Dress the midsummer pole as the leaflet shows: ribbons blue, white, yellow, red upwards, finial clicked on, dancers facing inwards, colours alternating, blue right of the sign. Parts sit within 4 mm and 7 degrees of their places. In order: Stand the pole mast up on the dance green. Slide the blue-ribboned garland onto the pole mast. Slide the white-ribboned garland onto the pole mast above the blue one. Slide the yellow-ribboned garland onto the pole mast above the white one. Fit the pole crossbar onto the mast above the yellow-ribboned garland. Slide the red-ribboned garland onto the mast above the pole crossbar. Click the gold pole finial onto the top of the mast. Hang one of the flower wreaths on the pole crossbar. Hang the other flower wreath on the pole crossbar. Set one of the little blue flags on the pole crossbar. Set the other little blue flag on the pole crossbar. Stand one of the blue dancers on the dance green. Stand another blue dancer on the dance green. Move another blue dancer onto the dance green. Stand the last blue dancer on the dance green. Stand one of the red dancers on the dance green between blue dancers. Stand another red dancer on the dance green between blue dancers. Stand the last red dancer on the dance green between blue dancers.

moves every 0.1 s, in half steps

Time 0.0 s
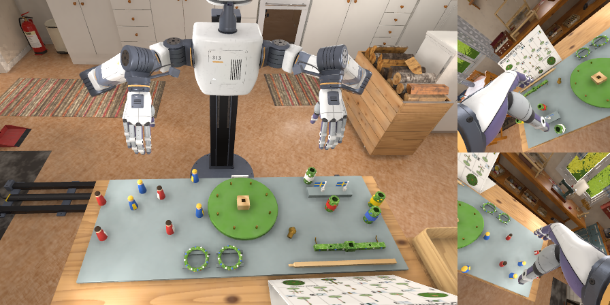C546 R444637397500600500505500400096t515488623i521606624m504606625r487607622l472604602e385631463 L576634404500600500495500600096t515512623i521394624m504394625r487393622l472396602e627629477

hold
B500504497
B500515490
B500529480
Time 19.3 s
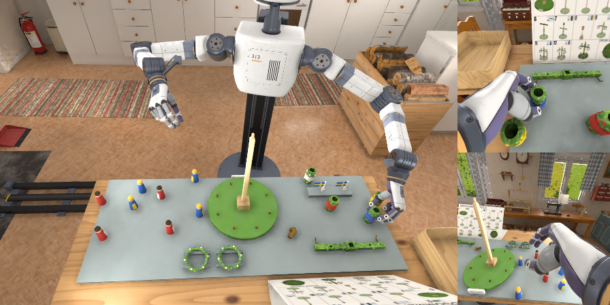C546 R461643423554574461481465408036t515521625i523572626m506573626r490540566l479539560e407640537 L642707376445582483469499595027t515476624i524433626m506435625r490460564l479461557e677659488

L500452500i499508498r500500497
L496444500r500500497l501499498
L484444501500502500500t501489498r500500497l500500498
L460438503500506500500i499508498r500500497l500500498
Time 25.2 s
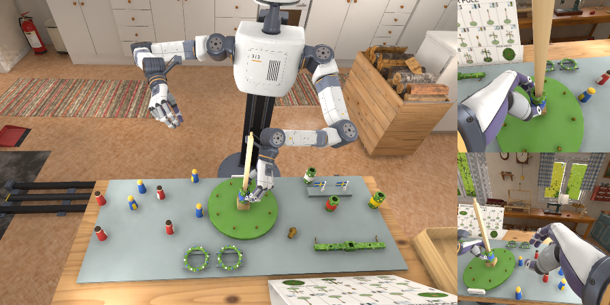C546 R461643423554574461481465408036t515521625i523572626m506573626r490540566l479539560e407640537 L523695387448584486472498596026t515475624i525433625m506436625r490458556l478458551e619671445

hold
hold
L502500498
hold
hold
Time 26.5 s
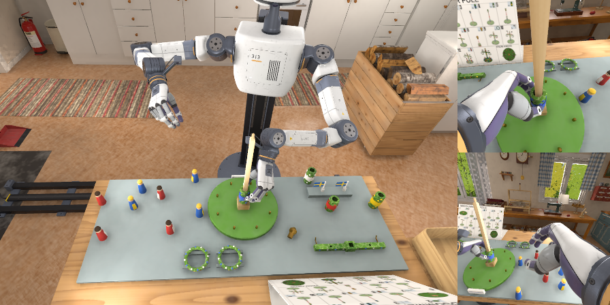C546 R461643423554574461481465408036t515521625i523572626m506573626r490540566l479539560e407640537 L523695386448584486471498596027t515476624i524433626m506436625r490458556l478458551e619671445

Lt499504500i500496500m500495500
Lt500508500i500490500m500488500r500501502l500501501
Lt500509499i500489499m500488500r500501504l500502504
Lt500505500i499493500l500501503
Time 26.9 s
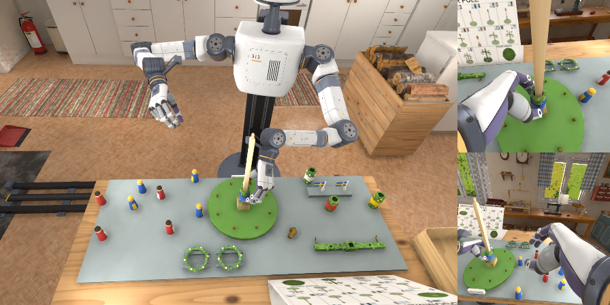C546 R461643423554574461481465408036t515521625i523572626m506573626r490540566l479539560e407640537 L523695386448584487471498596044t515483625i525424626m506425625r490459558l478459552e619671445

Lr500501506l501501505
Lr500501505
Lr500501505l500500503e498506504
Lr500500502l500500502e487528515
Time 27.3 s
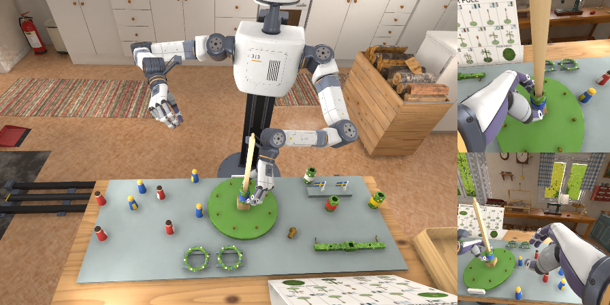C546 R461643423554574461481465408036t515521625i523572626m506573626r490540566l479539560e407640537 L523695386448584487472498596049t515485625i524421626m506422625r490460564l479460557e619672445

Lr500500502l500500502e476548524
Le470556530
Le468552532
Le463548535
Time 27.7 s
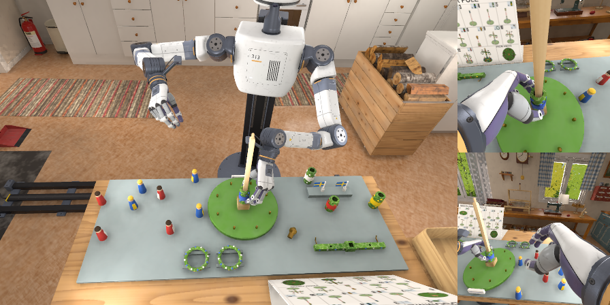C546 R461643423554574461481465408036t515521625i523572626m506573626r490540566l479539560e407640537 L523695386448584487472497596049t515485625i524421626m506422625r490460566l478460559e613682451

Le472534526
Ll500501501
hold
hold
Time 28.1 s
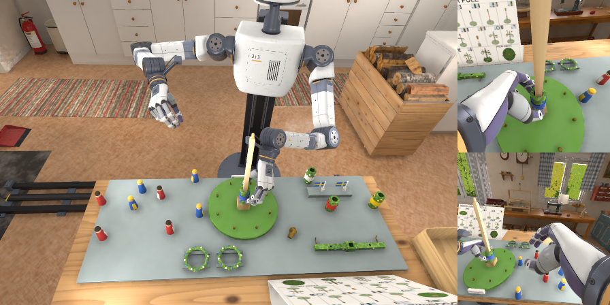C546 R461643423554574461481465408036t515521625i523572626m506573626r490540566l479539560e407640537 L523695386448584487472497596049t515485625i524421626m506422625r490460566l478461560e609687454

L522486506
L545474511t500501500i500499500m500498501
L563470521500502502500
L574476529498504506500
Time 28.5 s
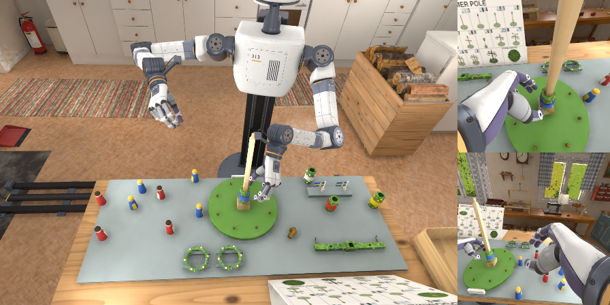C546 R461643423554574461481465408036t515521625i523572626m506573626r490540566l479539560e407640537 L531690389447584486472498596050t515486625i524421626m506421626r490460566l478461560e616687455

L595480543495508510500
L617482552493510514500
L628484557493508516500e644494585
L630488559495506516500e647476597
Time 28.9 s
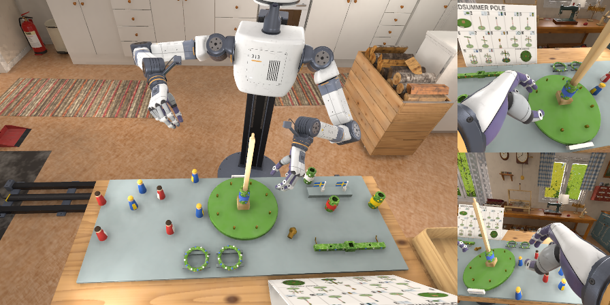C546 R461643423554574461481465408036t515521625i523572626m506573626r490540566l479539560e407640537 L554686399439578486477500597051t514486625i524421626m506420626r490460566l478461560e642688469

L630492559495502516500e646458613
L624498557495500514500
L603506548497498512500e612428610
L579512538499496510500e584422588
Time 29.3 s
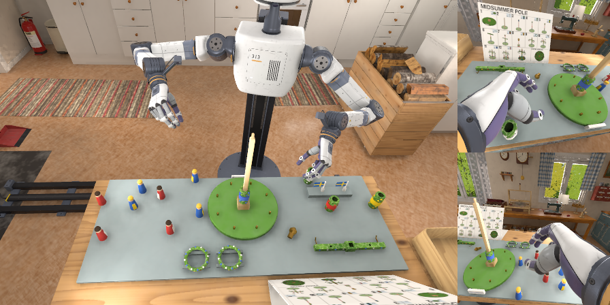C546 R462643423554574461481465408036t515521625i523572626m506573626r490540566l479539560e407640537 L580686411432571483477501597051t515486625i524421626m506420626r490460566l478461560e670676493

L568518533499494508500e565426579
L562520531497494508500
L560526532497496508500e530466584
L560530534499494510500e507504595
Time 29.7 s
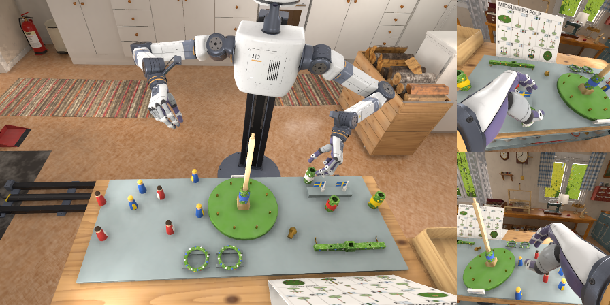C546 R461643423554574461481465408036t515521625i523572626m506573626r490540566l479539560e407640537 L593689417428566479474501596051t515486625i524421626m506420626r490460566l478461560e680664510

L560534534499492510500e489528603
L558534530499492508500e481532599
L552536528497492508500e482518583
L527534516e485516547
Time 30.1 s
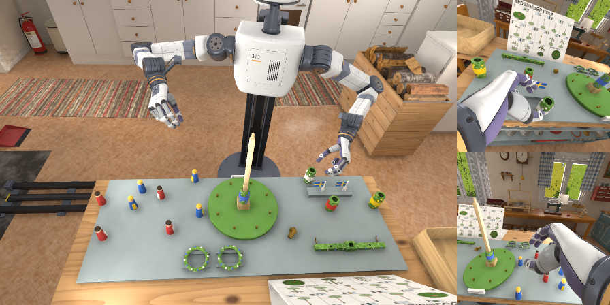C546 R461643423554574461481465408036t515521625i523572626m506573626r490540566l479539560e407640537 L605696424425561474468500595051t515486625i524421626m506420626r490460566l478461560e678669530

L494530502e483528509
L480518493e485528489
L488510495e492514493
hold
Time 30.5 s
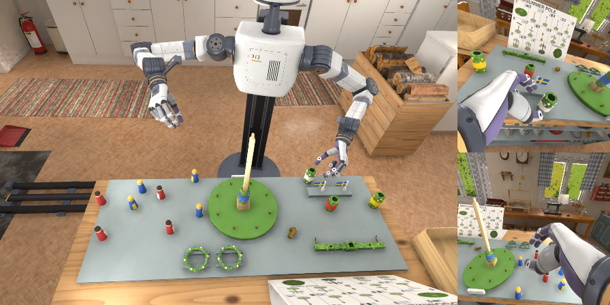C546 R461643423554574461481465408036t515521625i523572626m506573626r490540566l479539560e407640537 L603700423425561474467500595051t515486625i524421626m506420626r490460566l478461560e675673531

hold
L492506497
L482512495
L476518492
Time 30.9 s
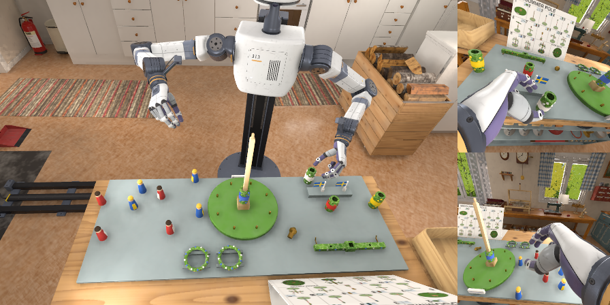C546 R461643423554574461481465408036t515521625i523572626m506573626r490540566l479539560e407640537 L602702423425561474467500595051t515486625i524421626m506420626r490460566l478461560e674675530

L473520492502498502500
L473520490
L474518492500500500500t500495500i500505500m500506500
L480516493
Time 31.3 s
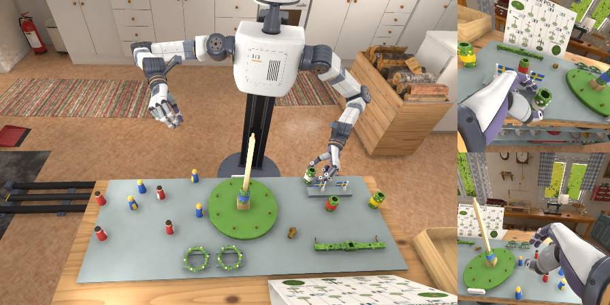C546 R461643423554574461481465408036t515521625i523572626m506573626r490540566l479539560e407640537 L596706421425560474467500594049t515485625i524421626m506421626r490460566l478461560e669683527

L484512495t500495500i500506500m500506500
Lt500495500i500506500m500506500
Lt500495500i500507500m500506500
Li500507500m500506500
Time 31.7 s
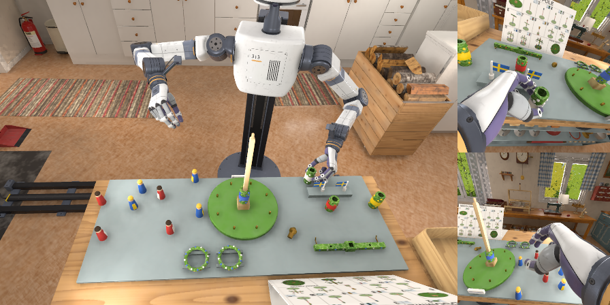C546 R461643423554574461481465408036t515521625i523572626m506573626r490540566l479539560e407640537 L594707421425560474467500594035t515479625i524429626m506430626r490460566l478461560e667685527

Lt500495500i500507500m500506500
Lt500500499i500502499m500506499
Lt500498499i500503499m500502499
Lt501492499i500505499m500502499r500500499l501500499
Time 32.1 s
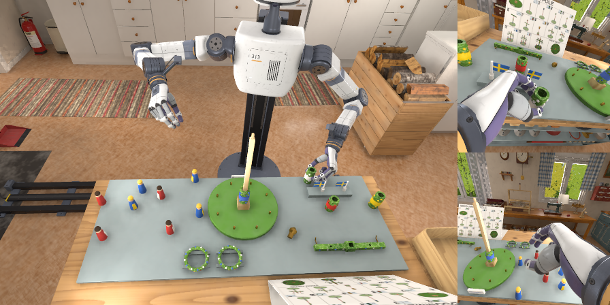C546 R461643423554574461481465408036t515521625i523572626m506573626r490540566l479539560e407640537 L594707421425560474467500594031t514480624i524433626m506434626r490460566l478461560e667685527

Lt501486498i499506499m500503499r500500497l501500497
Lt502484497i499508498m500506498
Lr500500497l501500497
L500496500t502485497i499509498m500508497r500500497l501499497
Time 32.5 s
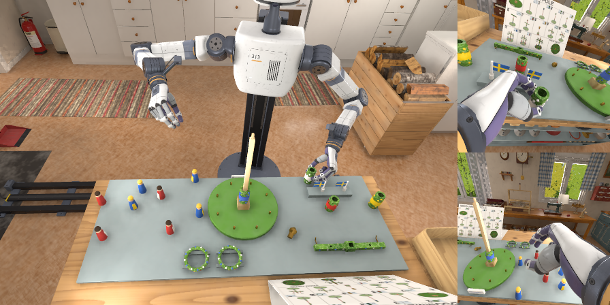C546 R461643423554574461481465408036t515521625i523572626m506573626r490540566l479539560e407640537 L594707421425560474467500594029t515477624i524434626m506434626r490460563l479461557e667685527

L500476500r500500497
L500452500r500500497l500500498
L496442496r500500497l500500498
L489444487500502500500e515484461
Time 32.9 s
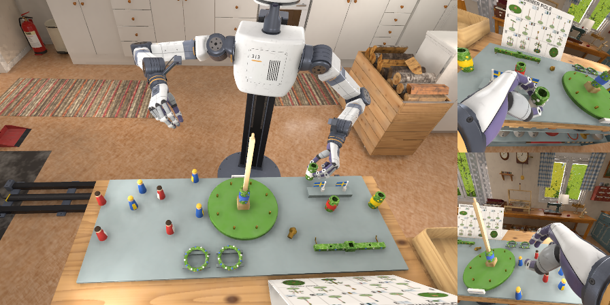C546 R461643423554574461481465408036t515521625i523572626m506573626r490540566l479539560e407640537 L594699420425560474467500594028t515477625i524434626m507434626r490460560l479461554e669683524

L472436468500506500500
L456428449500510500500r500499498l500499498
L445422434500512500500e485502375
L439422429500512500500e457520373
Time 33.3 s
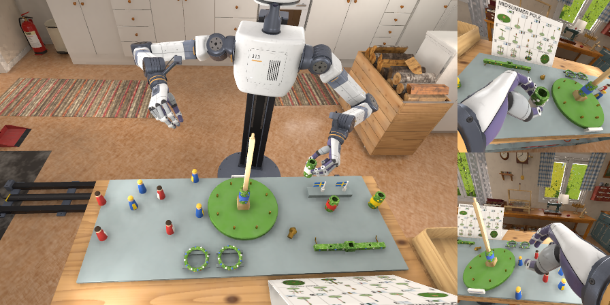C546 R461643423554575461481465408036t515521625i523572626m506573626r490540566l479539560e407640537 L586685411423560478473500596028t515477625i524434626m507434626r490459557l479460552e669682504

L433414433500514500500r499499499l500499499e441516367
L428406437500516500500
L428398447500516500500
L427392459500514500500m499507498r500498499l500499500
